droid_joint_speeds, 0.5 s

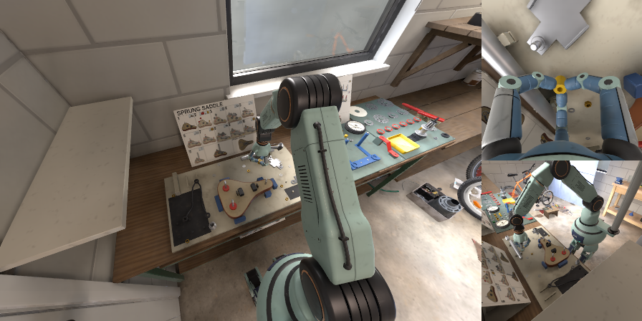R joints 12 42 93 3 39 -140, 515 -115 26, -1 0 -100, -59 81 1, 15, tips 0 -17 132, 12 7 132, -13 7 132. Torso joints 283. Base. Head -22 51. Camera 43 182 709, 59 -23 -77, -37 -93 0

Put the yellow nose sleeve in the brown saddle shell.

[-0.01, -0.31, 0.36, 0.00, -0.05, 0.01, 1.00, 0.000, 0.000, 0.000, 0.000, 0.000, 0.000, 0.000, 0.000, 0.000, 0.000, 0.000, 0.000, 0.000, 0.00, 0.00]
